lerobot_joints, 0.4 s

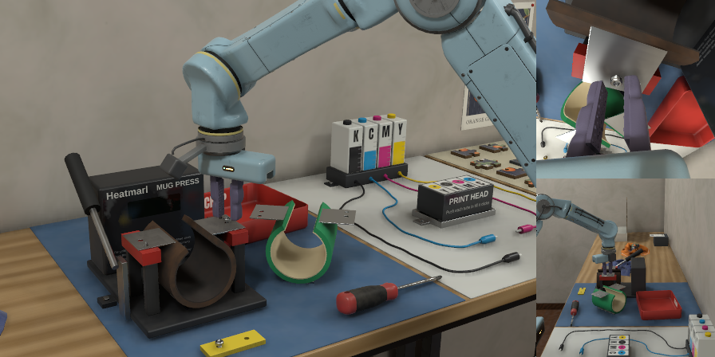R joints -49 31 -16 91 -10 70 68, 481 330 132, 0 0 -100, 84 54 0, 18. Torso joints 416. Camera -409 760 497, 83 -47 -31, -49 -87 0
{"j1.pos": -49.2, "j2.pos": 30.9, "j3.pos": -16.3, "j4.pos": 90.7, "j5.pos": -10.1, "j6.pos": 70.1, "j7.pos": 68.4, "grip.pos": 25, "t1.pos": 416.0}

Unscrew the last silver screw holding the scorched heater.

{"j1.pos": -57.8, "j2.pos": 32.5, "j3.pos": -30.3, "j4.pos": 91.5, "j5.pos": -2.2, "j6.pos": 71.9, "j7.pos": 113.2, "grip.pos": 25, "t1.pos": 416.0}
